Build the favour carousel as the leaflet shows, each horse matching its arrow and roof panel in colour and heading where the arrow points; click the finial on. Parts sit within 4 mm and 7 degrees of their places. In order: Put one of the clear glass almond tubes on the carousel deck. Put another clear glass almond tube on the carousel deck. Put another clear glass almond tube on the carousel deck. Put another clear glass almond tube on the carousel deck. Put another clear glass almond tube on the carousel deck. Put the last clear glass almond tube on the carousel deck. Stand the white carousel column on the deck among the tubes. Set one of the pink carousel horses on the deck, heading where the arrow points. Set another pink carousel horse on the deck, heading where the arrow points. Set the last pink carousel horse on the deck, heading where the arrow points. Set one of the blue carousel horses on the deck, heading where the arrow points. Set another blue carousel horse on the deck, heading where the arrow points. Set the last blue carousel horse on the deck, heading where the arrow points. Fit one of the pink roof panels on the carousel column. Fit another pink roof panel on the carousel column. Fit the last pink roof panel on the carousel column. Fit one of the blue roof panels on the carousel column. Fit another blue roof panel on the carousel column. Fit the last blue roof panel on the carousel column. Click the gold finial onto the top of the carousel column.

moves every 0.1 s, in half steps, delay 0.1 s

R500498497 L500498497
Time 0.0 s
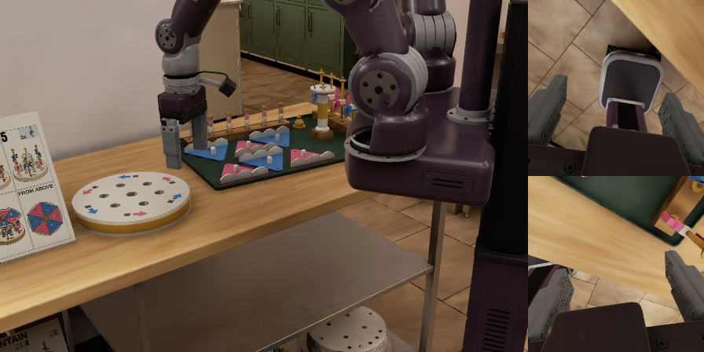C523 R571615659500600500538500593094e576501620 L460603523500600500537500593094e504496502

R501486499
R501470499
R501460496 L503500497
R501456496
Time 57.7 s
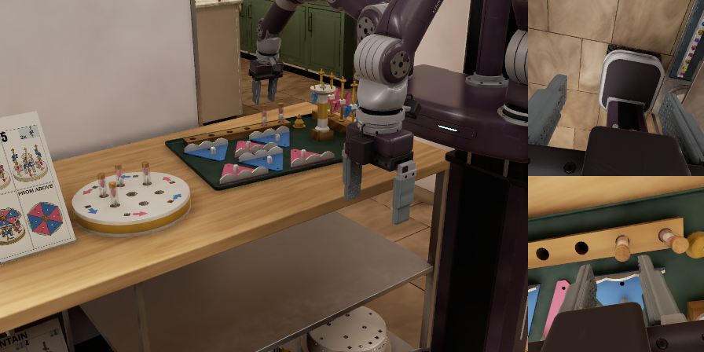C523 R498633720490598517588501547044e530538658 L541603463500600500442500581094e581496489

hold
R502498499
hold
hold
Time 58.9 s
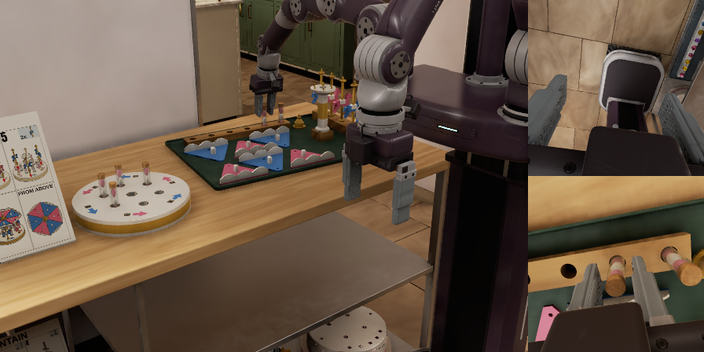C523 R497645724490598518589501546032e530551661 L541603463500600500442500581094e581496489

hold
hold
R501498497500500500477
hold
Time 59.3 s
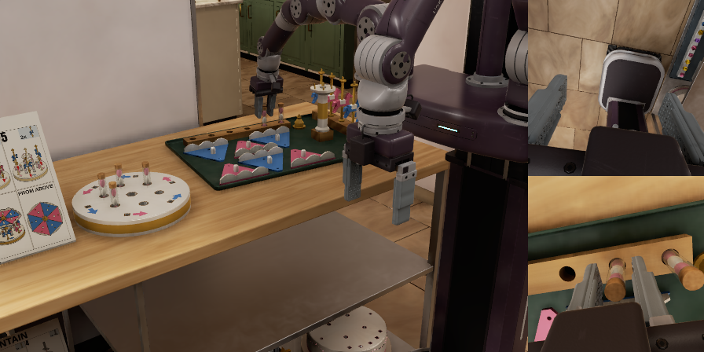C523 R497646724490598518589501546030e530553661 L541603463500600500442500581094e581496489

hold
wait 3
R502484499
R502466499
R502434499
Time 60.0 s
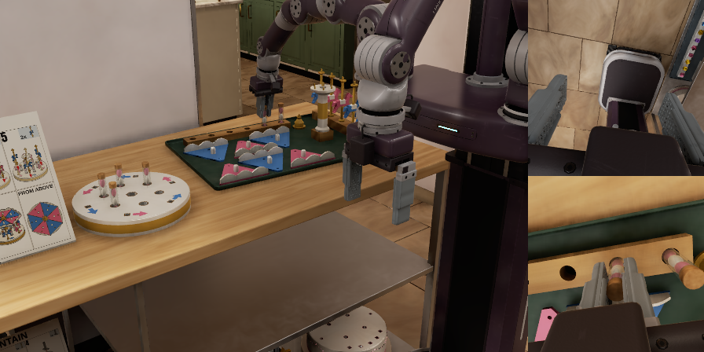C523 R497645724490598518589500546017e530552661 L541603463500600500442500581094e581496489

R499408494500498500500
R490400476500494500500
R479412449499490498500
R463442418499482498500
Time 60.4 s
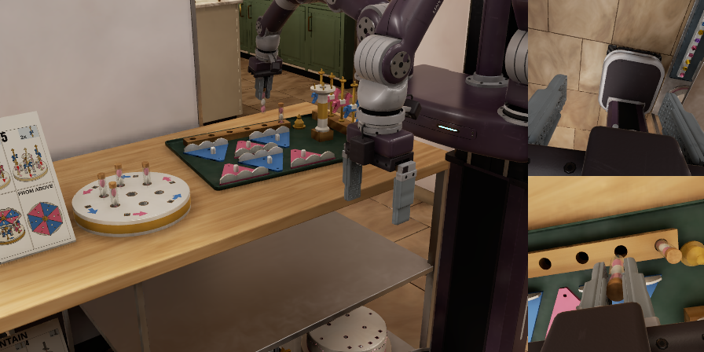C523 R496628722489598519588500548017e530537658 L541603463500600500442500581094e581496489

R448474393497474499500
R443490380497472499500
R441496377497472499500
R443498376498472501500
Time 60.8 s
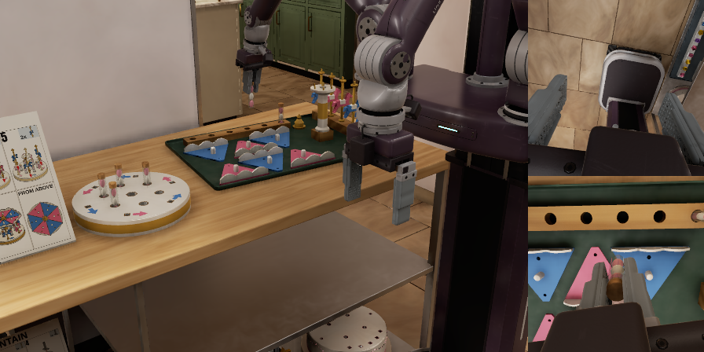C523 R486620701487598517579500562017e525521647 L541603463500600500442500581094e581496489

R443498376500470500500
R443498376499470498500
R441498377497472499500
R442498374497470499500
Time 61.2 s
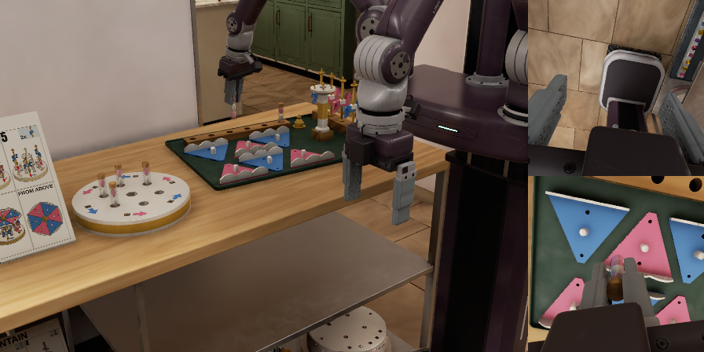C523 R473620674484598515564499577017e518515633 L541603463500600500442500581094e581496489

R443498376498470501500
R443498376498470501500
R443502376498470501500
R443504376498472501500
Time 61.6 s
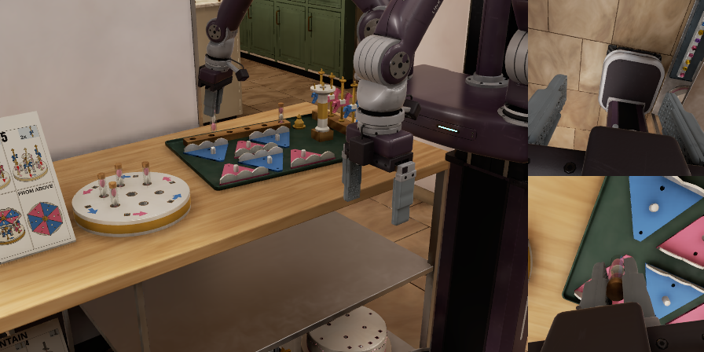C523 R460620647482598511545498589017e511512619 L541603463500600500442500581094e581496489

R443508376498472501500
R443514376498470501500
R443518376498470501500
R443522376500470500500
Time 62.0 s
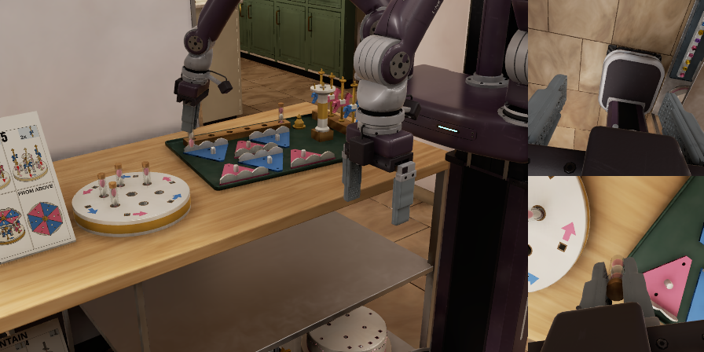C523 R449622624480598507528498596017e504515605 L541603463500600500442500581094e582496489

R441522377500470500500
R444522378498472501500
R445520379498472501500
R452516391498474501500
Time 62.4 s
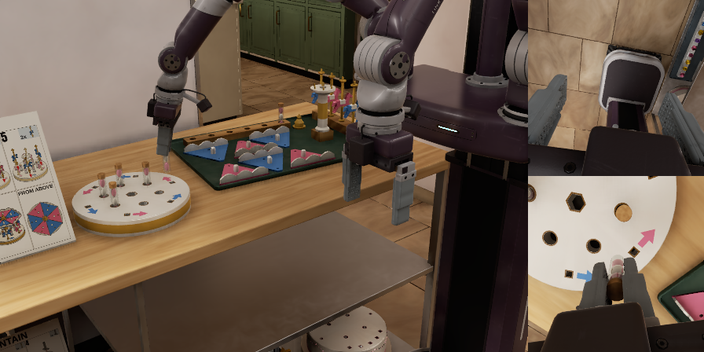C523 R434628593480598503504498600017e497524591 L541603463500600500442500581094e582495489

R461512411498478501500
R476506444498486501500
R491502473
R498498492499498503500
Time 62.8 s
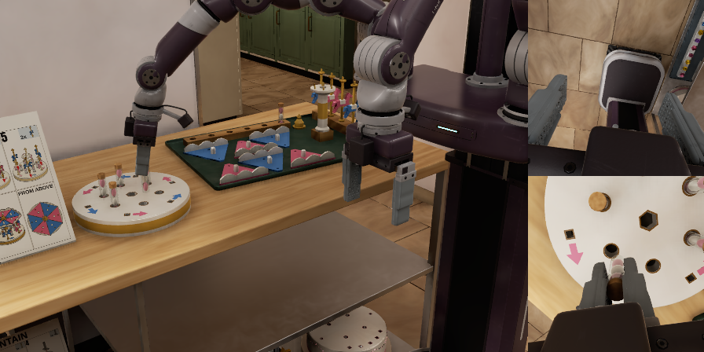C523 R425631575481598500488498599017e493534581 L541603463500600500442500581094e582495489

R501498497
hold
hold
hold
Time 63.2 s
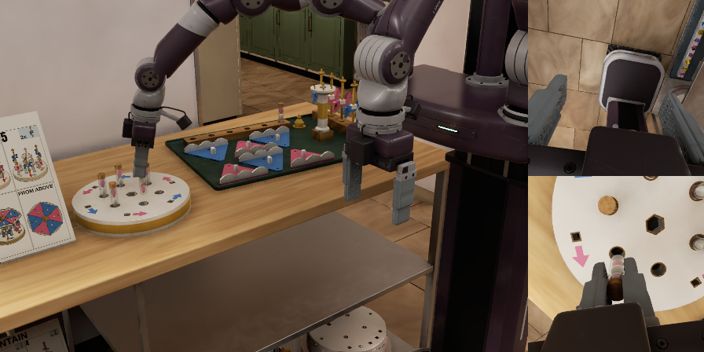C523 R425631573480598499487498599017e492534581 L541603463500600500442500581094e582495489

R503500501
R503504501498500501500
R502508499
R502508499
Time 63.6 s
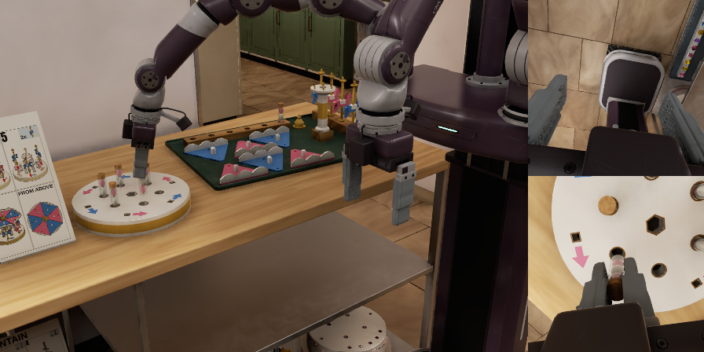C523 R425631573480598499487498599017e492535581 L541603463500600500442500581094e582495489

R502508499
R503508501
R503508501
R503506501
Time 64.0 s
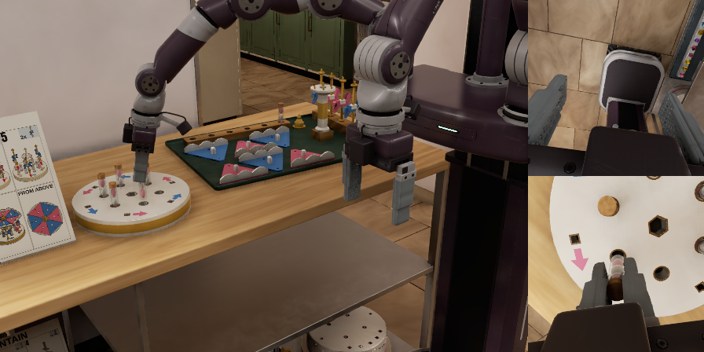C523 R424634573479598499487499599017e492536581 L541603463500600500442500581094e582495489

R502506499
R502508499
R503508501498500501500
R503508501
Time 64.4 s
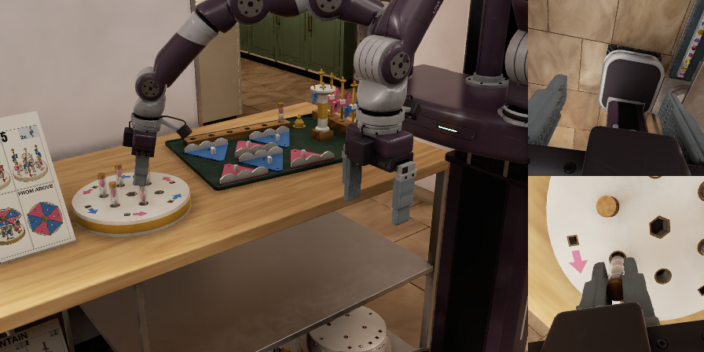C523 R424636573479598499487499599017e491538581 L541603463500600500442500581094e582495489

R503508501
R502506499500500500500
R502506499
R503508501
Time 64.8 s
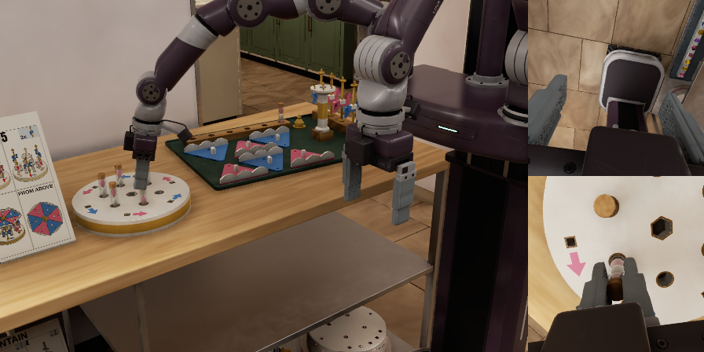C523 R424639573479598498487500599017e491540581 L541603463500600500442500581094e582495489

R504508500
R504508500
R503508501
R503508501
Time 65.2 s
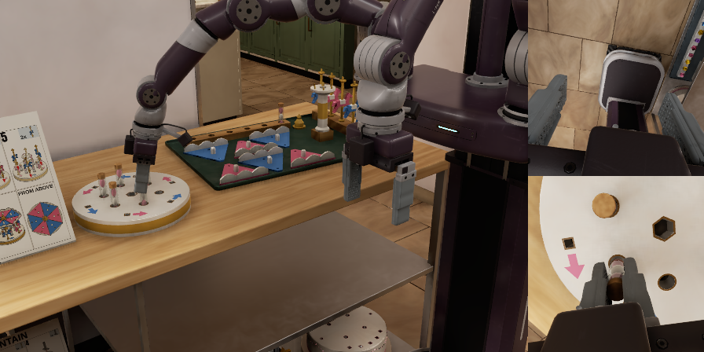C523 R424641573479598498487500599017e491542581 L541603463500600500442500581094e582495489

R502506499
R502504499
R503502501
hold
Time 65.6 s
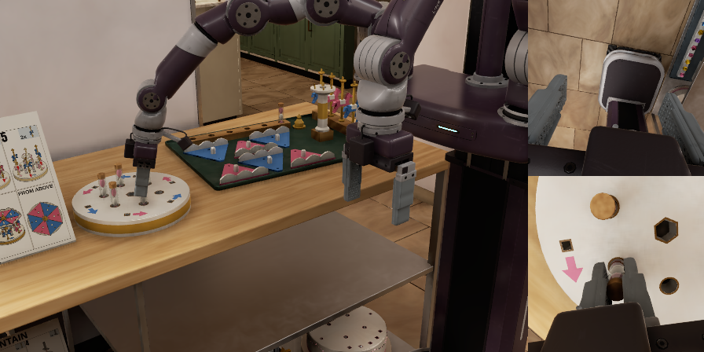C523 R424643573479598498487500599017e490544581 L541603463500600500442500581094e582495489

hold
R504498500500500500527
hold
hold
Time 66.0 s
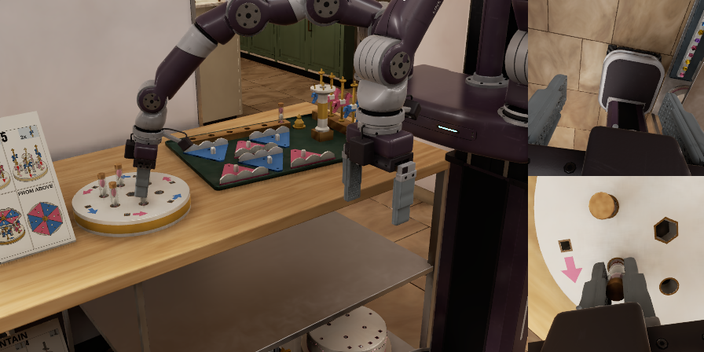C523 R424644573479598498487500599031e490544581 L541603463500600500442500581094e582495489

R502496499
hold
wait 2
R503486501
R503468501
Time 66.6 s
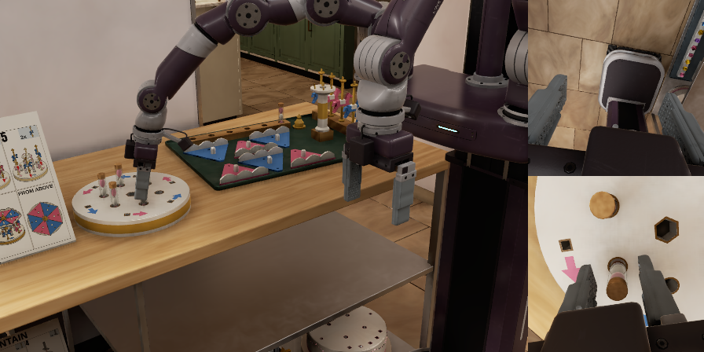C523 R424643573479598498487500599044e490544581 L541603463500600500442500581094e582495489

R503438501
R505412504
R512406521500506500500
R526418543500512500500
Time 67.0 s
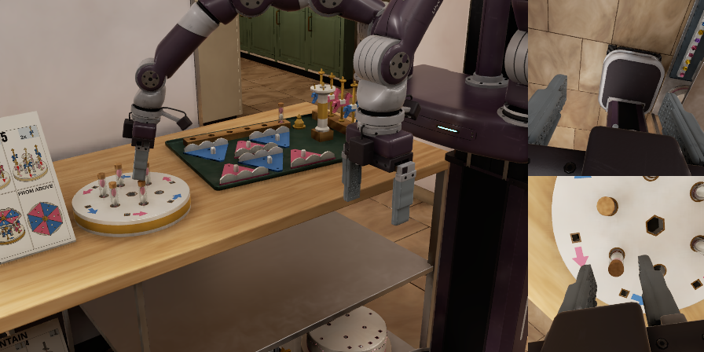C523 R425629574479598498488500599044e492534582 L541603463500600500442500581094e582495489

R543448572502518499500
R558476598501524497500
R565492610499526498500
R568496615500528500500e523460558 Le499504498
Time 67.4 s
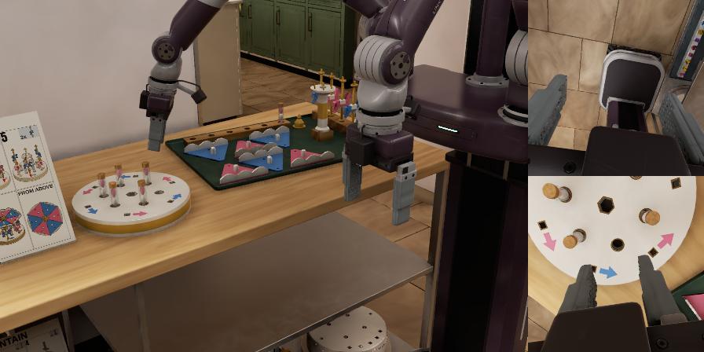C523 R434620592479598501503500600044e499520589 L541603463500600500442500581094e582495489

R570498614502528499500
R570498614501528497500
R567498613501530497500
R568498615502530499500
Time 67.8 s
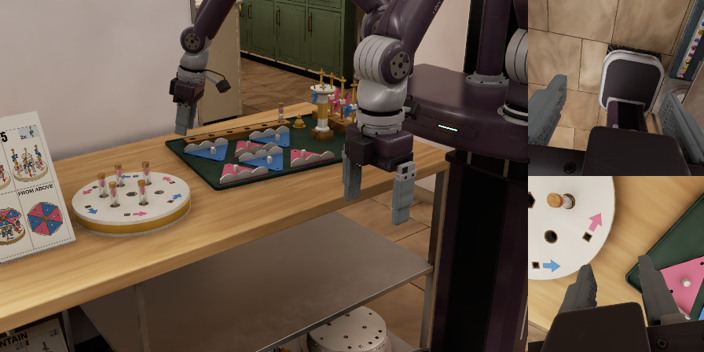C523 R449619617480598504524500597044e505512603 L541603463500600500442500581094e582496489

R568498615502528499500
R571500616502528499500
R570498614502530499500
R570498614502530499500
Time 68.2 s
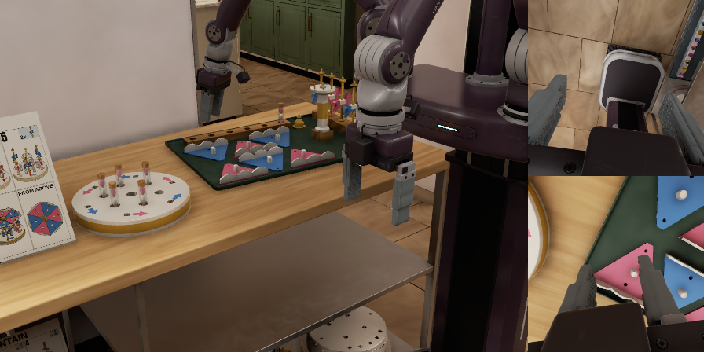C523 R463620642481598509544501590044e512510616 L541603463500600500442500581094e582496489

R571498616502530499500
R568498615502528499500
R568498615502528499500
R571498616502530499500
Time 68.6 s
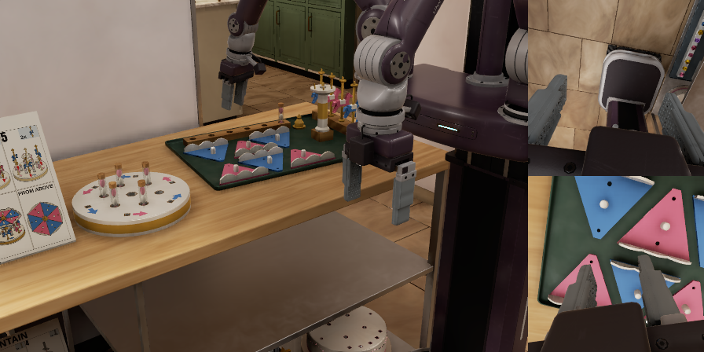C523 R477620668484598512562501578044e519510629 L541603463500600500442500581094e582496489

R571498616502530499500
R568500615502528499500
R568504615502528499500
R571512616502530499500
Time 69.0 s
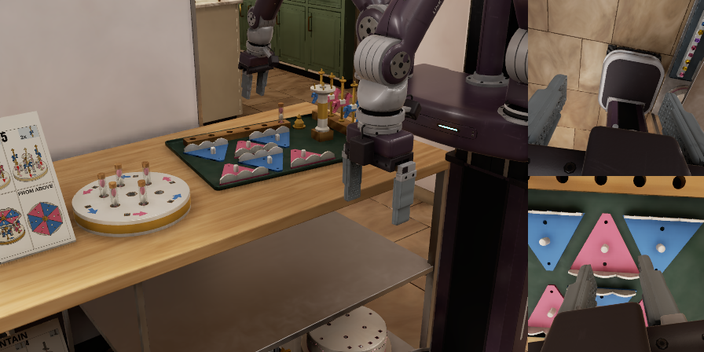C523 R491620693487598515577501563044e527514642 L541603463500600500442500581094e582496489

R570528614502530499500
R569546612503528501500
R561554603504526500500
R555552588504522500500
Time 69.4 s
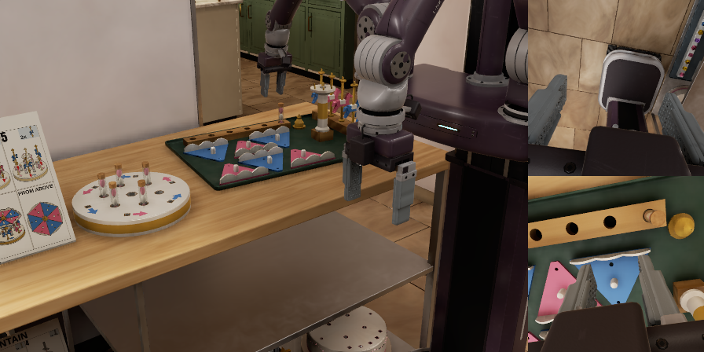C523 R506627718490598517589501546044e534527656 L541603463500600500442500581094e582496489

R536536557503514501500
R521518527502508499500
R508506509
hold
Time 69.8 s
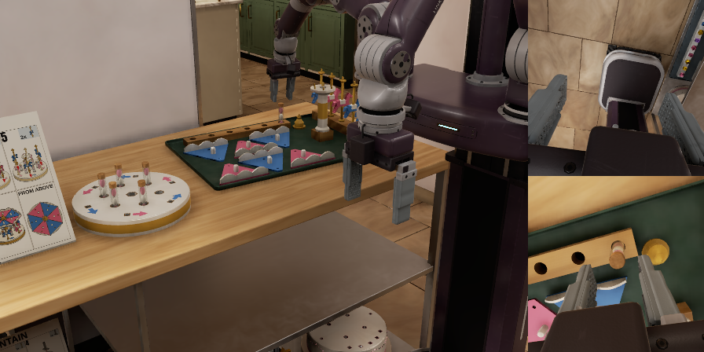C523 R512634729493598518593500537044e537541663 L541603463500600500442500581094e582496489

hold
R502498499
R502500499
R501512502501500502500
R500526504
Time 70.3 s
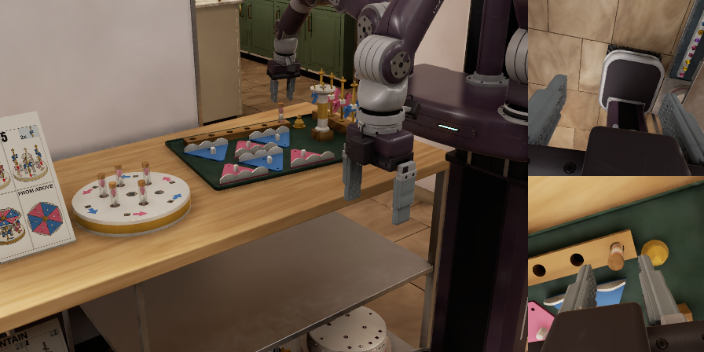C523 R512635729493598519593500537044e537542663 L541603463500600500442500581094e582496489

R500538507503500501500
R498544508503500501488
R497534507
R499520503
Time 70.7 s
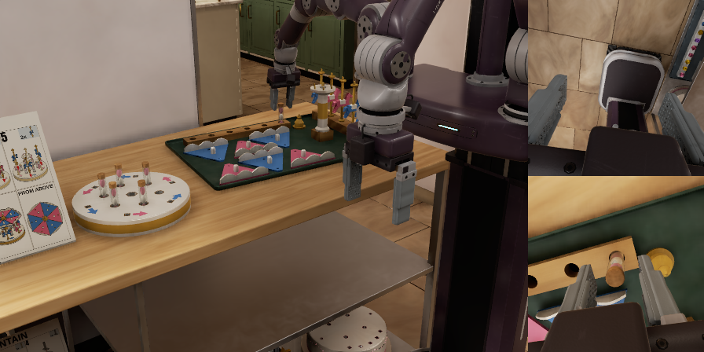C523 R512643731492598520593500537040e537550664 L541603463500600500442500581094e582496489

R500508500
hold
hold
R502498499500500500477
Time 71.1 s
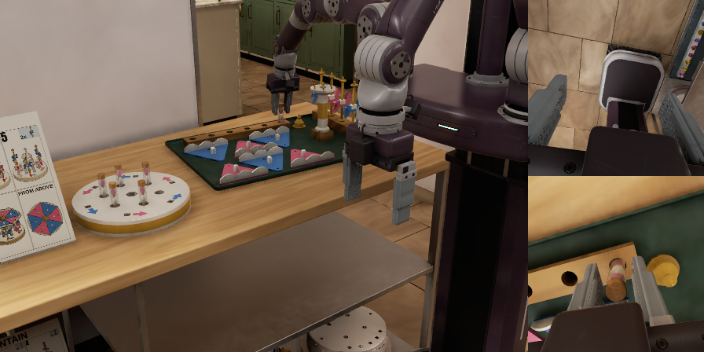C523 R511646731492598520593500537032e537553664 L541603463500600500442500581094e582496489

hold
hold
hold
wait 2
R502486499
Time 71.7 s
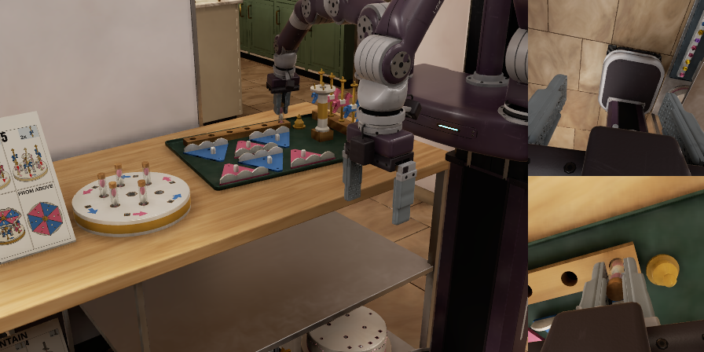C523 R511646731492598520593500537017e537554664 L541603463500600500442500581094e582496489

R502468499
R501436497
R499410494
R489400478500496500500
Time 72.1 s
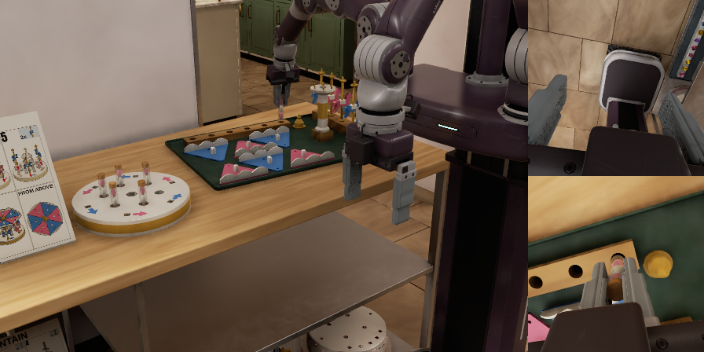C523 R511636731492597521593500537017e537547664 L541603463500600500442500581094e582496489

R478410455500490500500
R460442424497482499500
R442472399497476499500
R435490387497472499500
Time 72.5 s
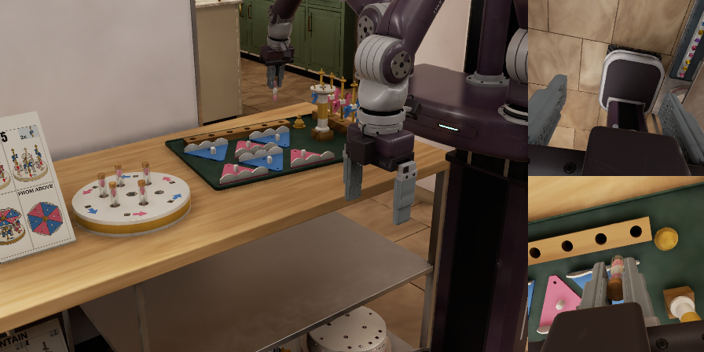C523 R504621719490597520589500546017e536528657 L541603463500600500442500581094e582496489

R435496383497470499500
R434498381497470499500
R434498381498470501500
R434498381498470501500
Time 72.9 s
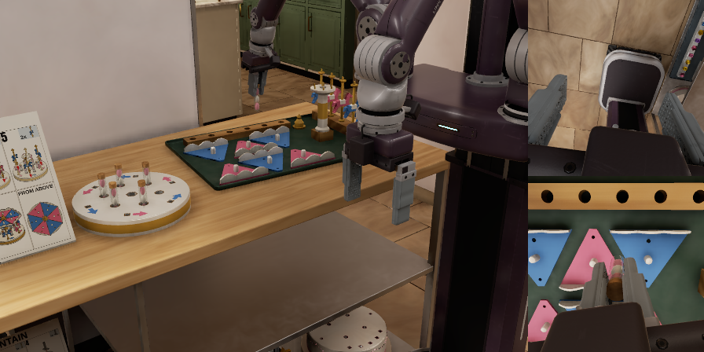C523 R490620694486598517577499564017e528517645 L541603463500600500442500581094e582496489

R434498381497470499500
R434498381497470499500
R435498383498472501500
R435498383498472501500
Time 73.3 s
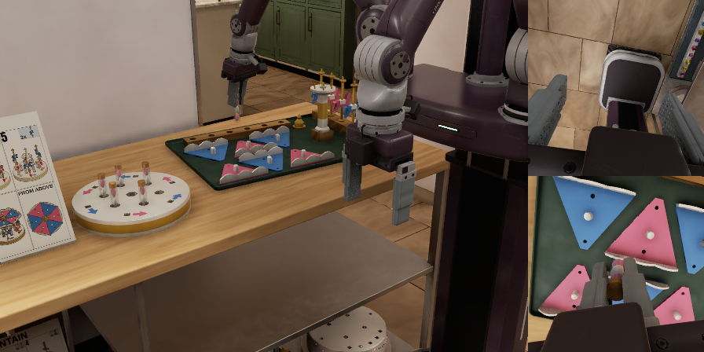C523 R475620668483598514561499579017e520512632 L541603463500600500442500581094e582496489

R437500382498470501500
R437504382498470501500
R434508381498470501500
R435514383498470501500
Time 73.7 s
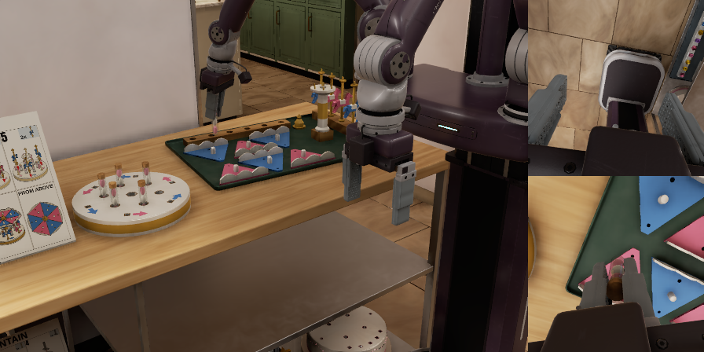C523 R461621643481598510543499590017e512511619 L541603463500600500442500581094e582496489

R434518381498470501500
R436522380498470501500
R436524380498470501500
R435522383498470501500
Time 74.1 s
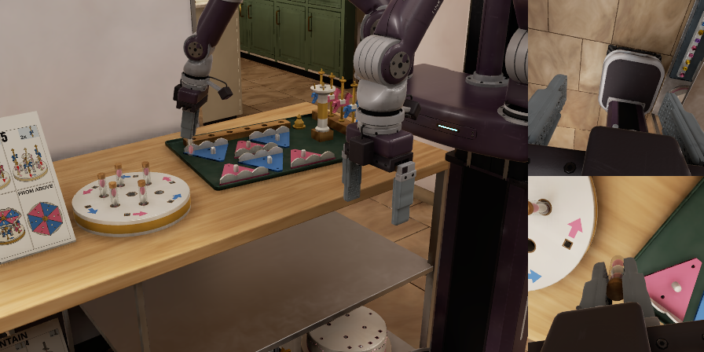C523 R446626617480598506522499598017e503516606 L541603463500600500442500581094e582496489

R437520386498472501500
R446516397498476501500
R456510414498478501500
R473504446498486501500
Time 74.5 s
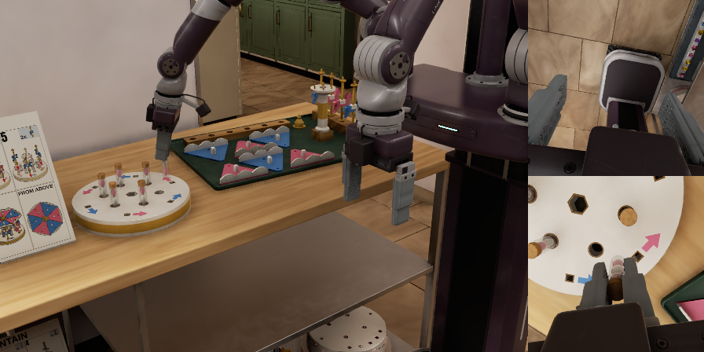C523 R433630594480598502503499600017e496525593 L541603463500600500442500581094e582496489

R490500476499494503500
R499498491
hold
R502498499
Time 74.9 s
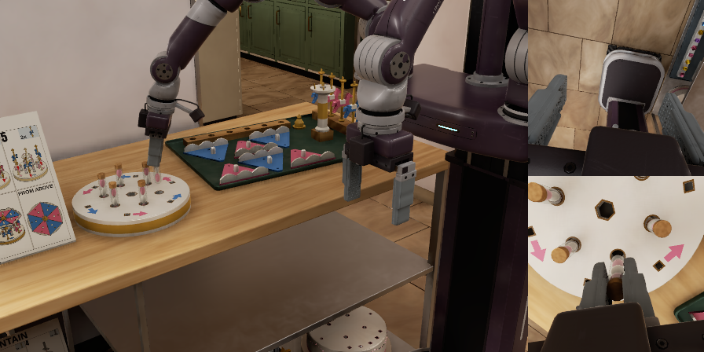C523 R431631589479598500498499600017e495528589 L541603463500600500442500581094e582496489

hold
hold
R503500501
R504504500
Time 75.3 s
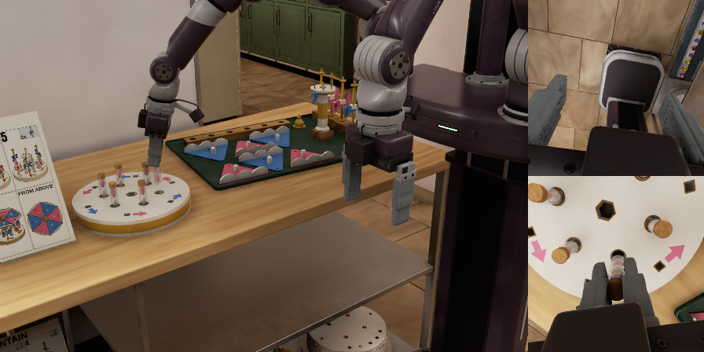C523 R431631589479598500498499600017e494528589 L541603463500600500442500581094e582496489

R504508500
R503508498
R503508498
R504508500
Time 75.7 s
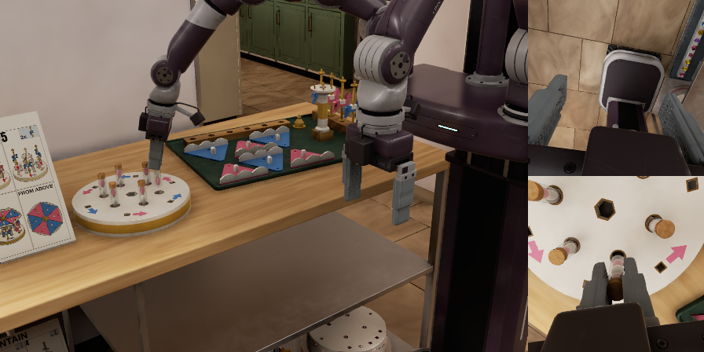C523 R431633588479598500498499600017e494529589 L541603463500600500442500581094e582496489

R503508501498500501500
R503508501
R504508500
R503508498
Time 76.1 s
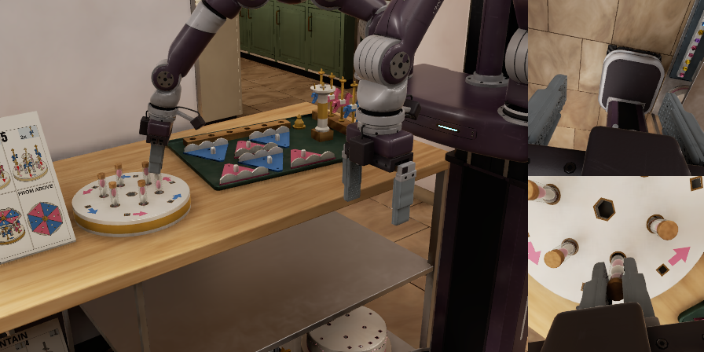C523 R431636589479598499498500600017e493531589 L541603463500600500442500581094e582496489

R502508499
R503508501
R503506501
R502506499
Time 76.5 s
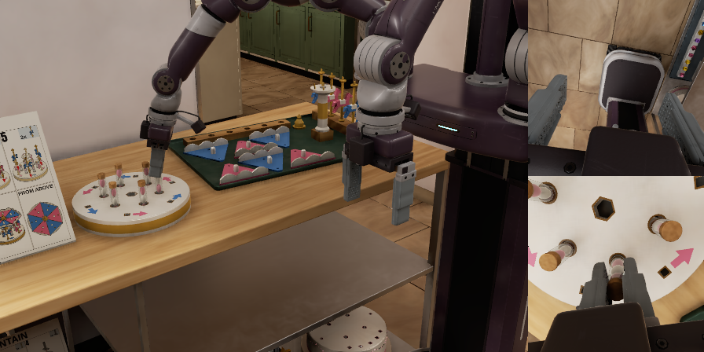C523 R431638589479598499498500600017e493533589 L541603463500600500442500581094e582496489

R502508499
R504508500
R504508500
R504508500
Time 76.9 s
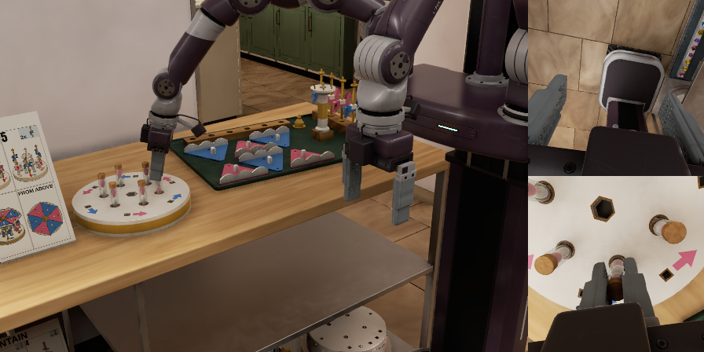C523 R431640589479598499498500600017e492535589 L541603463500600500442500581094e582496489

R502508499
R502506499
R503506501
R503506501
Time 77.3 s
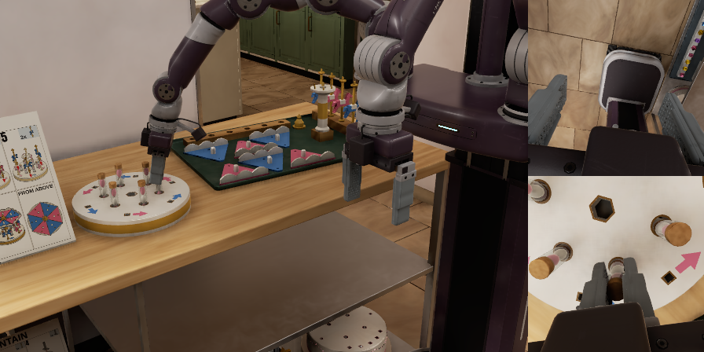C523 R431642589479598499498500600017e492536589 L541603463500600500442500581094e582496489

hold
hold
R503498498
hold
R502498499500500500527
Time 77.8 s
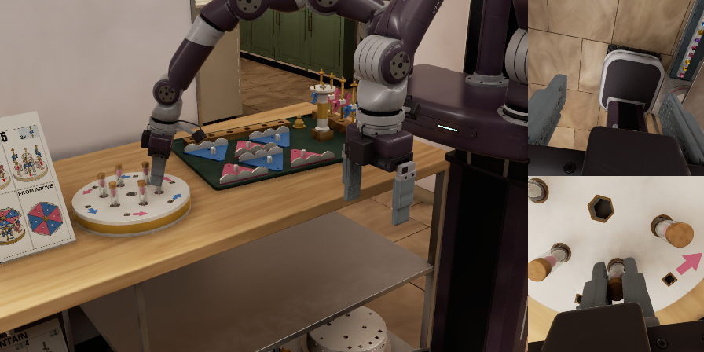C523 R431643589479598499498500600017e492537589 L541603463500600500442500581094e582496489

hold
R503498501
hold
hold
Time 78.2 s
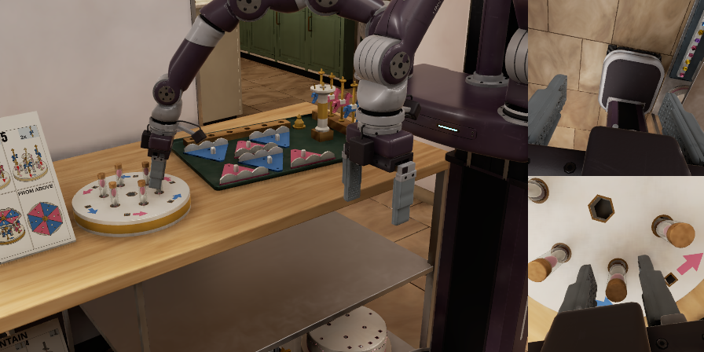C523 R431644589479598500498500600044e492538589 L541603463500600500442500581094e582496489

hold
R502486499
R502470499
R504442500
R505414501
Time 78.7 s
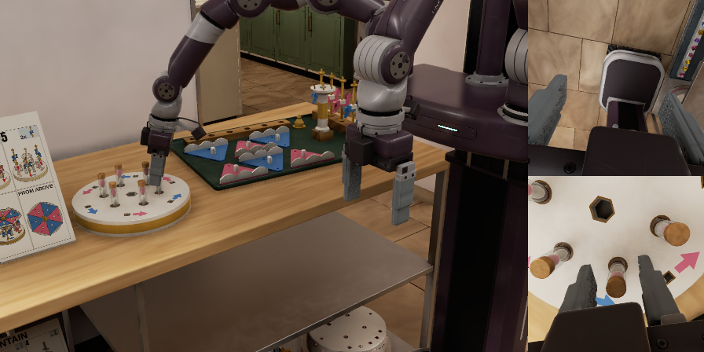C523 R431641589479598499498500600044e492535589 L541603463500600500442500581094e582496489

R515398514500504500500
R532396530500510500508
R555400553500518500500
R576408573502524499511
